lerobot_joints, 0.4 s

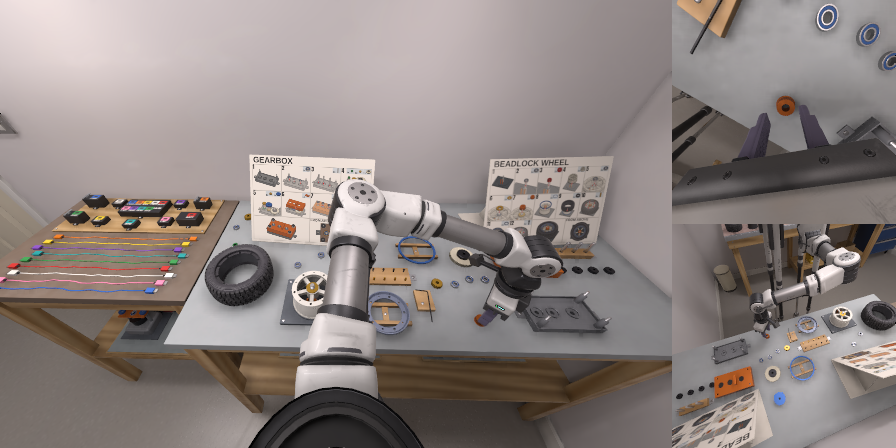R joints 0 98 102 104 85 76 -152, 557 -386 48, 0 0 -100, 76 -65 0, 40. Torso joints 689. Base. Head 0 42. Camera 254 0 628, 74 0 -67, 0 -100 0
{"j1.pos": 0.2, "j2.pos": 98.2, "j3.pos": 102.2, "j4.pos": 103.7, "j5.pos": 84.9, "j6.pos": 76.2, "j7.pos": -151.6, "grip.pos": 36, "t1.pos": 689.0, "forward.pos": 0.0, "left.pos": 0.0, "turn_left.pos": 0.0, "pan.pos": 0.1, "tilt.pos": 41.9}

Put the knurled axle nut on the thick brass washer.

{"j1.pos": 0.9, "j2.pos": 96.7, "j3.pos": 104.0, "j4.pos": 102.7, "j5.pos": 86.7, "j6.pos": 74.7, "j7.pos": -151.6, "grip.pos": 36, "t1.pos": 689.0, "forward.pos": 0.0, "left.pos": -0.1, "turn_left.pos": 0.0, "pan.pos": 0.1, "tilt.pos": 41.9}
